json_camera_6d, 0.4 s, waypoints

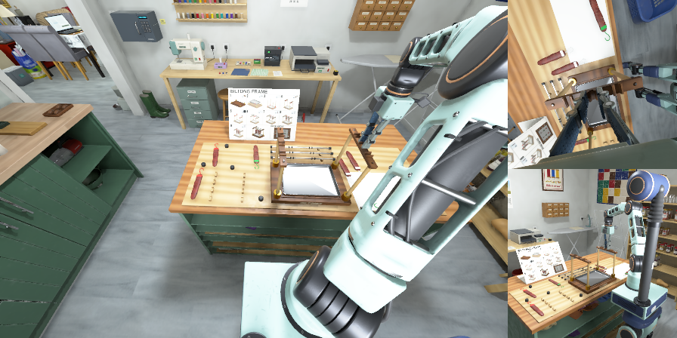R 422 -107 639, 0 66 75, -4 75 -66, 21. Base. Camera 716, 0 -65 -76
{"arm": {"position": [0.422, -0.107, 0.639], "rotation": [0.999, 0.032, -0.027, -0.042, 0.753, -0.657], "gripper": 0.021}, "base": [0.000, 0.000, 0.000]}

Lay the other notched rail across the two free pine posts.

{"arm": {"position": [0.422, -0.102, 0.645], "rotation": [0.999, 0.032, -0.028, -0.042, 0.754, -0.656], "gripper": 0.000}, "base": [0.000, 0.000, 0.000]}
